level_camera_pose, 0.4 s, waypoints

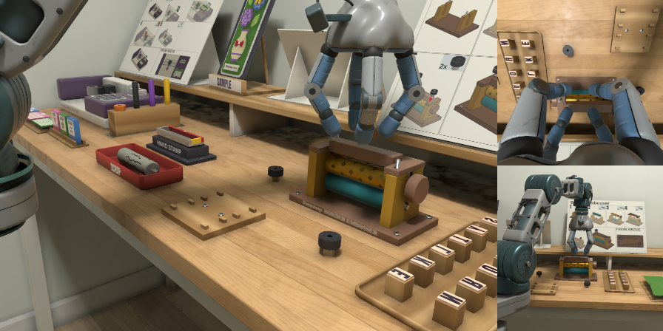R 147 135 574, 0 100 0, 9 0 100, 47, tips 0 -33 157, 33 0 157, 0 33 157, -33 0 157. Base. Camera 280, 0 32 95, 100 -1 0
R537534394500600500509500600047t500500500i500500500m500500500r500500500 B500500500

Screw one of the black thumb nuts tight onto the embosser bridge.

R528542376500600500509500600049t500499500i501500500m500501500r499500500
